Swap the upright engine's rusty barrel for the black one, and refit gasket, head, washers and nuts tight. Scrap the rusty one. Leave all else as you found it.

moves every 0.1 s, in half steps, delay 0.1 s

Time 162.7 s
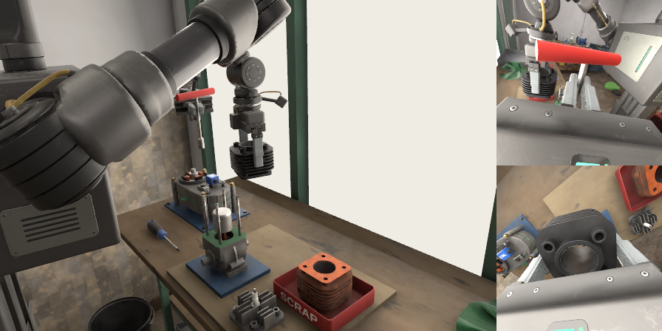C518 R491571468500600500538500408100e502484409 L461541499525500403403500475009e371524561

R416492407500460500500e523474452
R427506420500466500500e518488469
R444520439500474502500e513502485
R470514468500486502500e506506496
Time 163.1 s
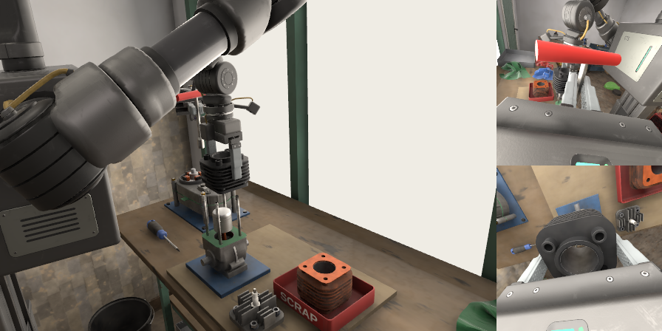C518 R478572453501600500558500418100e506481403 L461541499525500403403500475009e372524561

R489502489e500502500
R498492500e498496498
Re496496500
hold
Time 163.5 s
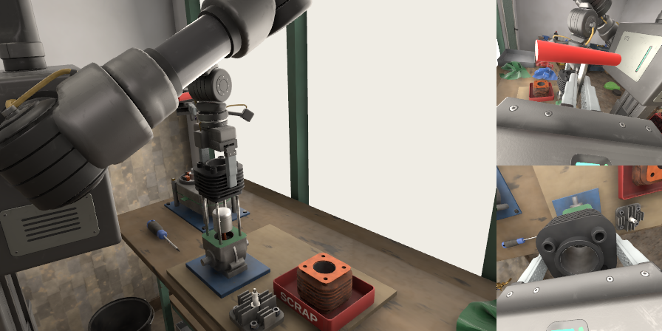C518 R476575451500600500561500421100e507482402 L461541499525500403403500475009e372524561

hold
hold
R498492498
hold
hold
